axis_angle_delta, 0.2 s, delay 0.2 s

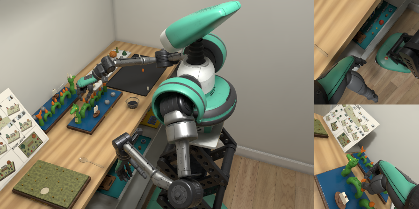R 572 23 118, 14 11 -98, 85 50 18, 2, tips 15 35 124, 16 59 126, 7 45 65, -10 41 58, -22 41 53. L 181 268 -28, -61 10 -78, -74 26 61, 96, tips 15 12 123, 21 -106 124, 4 -106 125, -13 -107 122, -28 -104 102. Base. Camera -190 1032 1035, 27 -74 -62, -94 -35 1

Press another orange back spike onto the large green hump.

right position: 0.0 0.1 -1.3; rotation: -0.42 -0.91 0.00 1.0; gripper: 0.0; thumb: 0.1 0.7 -0.2; index: 0.1 -0.6 -0.2; middle: 0.0 0.0 0.0; ring: 0.0 0.0 0.0; little: 0.0 0.0 0.1
base: 0.0 0.0 0.0
